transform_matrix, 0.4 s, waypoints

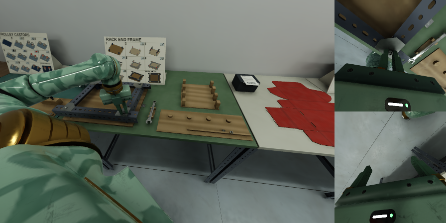R 341 -458 207, 0 -1 -100, 0 100 -1, 110. L 311 450 75, 0 0 -100, 88 -48 1, 12. Base. Head 42 46. Camera 180 54 447, 51 47 -72, 67 -74 0
right matrix: -1.000 -0.003 0.001 0.341 -0.003 1.000 -0.007 -0.458 -0.001 -0.007 -1.000 0.207; gripper: 0.110
left matrix: 0.481 0.877 0.004 0.311 0.877 -0.481 -0.003 0.450 0.000 0.005 -1.000 0.075; gripper: 0.012
base: 0.000 0.000 0.000
head: 0.739 0.800

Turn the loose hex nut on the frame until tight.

right matrix: -1.000 -0.002 0.000 0.341 -0.002 1.000 -0.001 -0.457 0.000 -0.001 -1.000 0.207
left matrix: 0.989 0.150 0.006 0.312 0.150 -0.989 0.005 0.453 0.007 -0.004 -1.000 0.076; gripper: 0.009
head: 0.737 0.799
